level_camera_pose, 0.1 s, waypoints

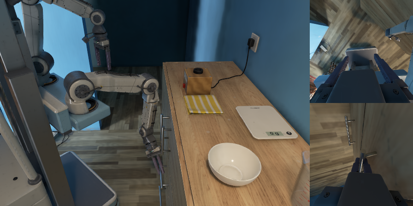R 37 978 841, 35 76 -55, 92 -39 3, 12. L -270 452 1106, 0 100 0, 73 0 -68, 80. Camera 1045, 0 53 85, 100 0 0
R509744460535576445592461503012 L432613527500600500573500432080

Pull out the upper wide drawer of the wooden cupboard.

R494744460533577445592462503000
